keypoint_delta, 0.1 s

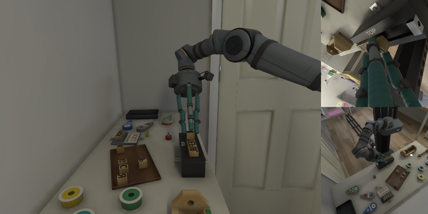R 88 216 553, -4 76 -64, 5 65 76, 30. Base. Camera 320, -1 25 97, 100 4 0

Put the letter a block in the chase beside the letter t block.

R500506500500503504500497496 B500500500
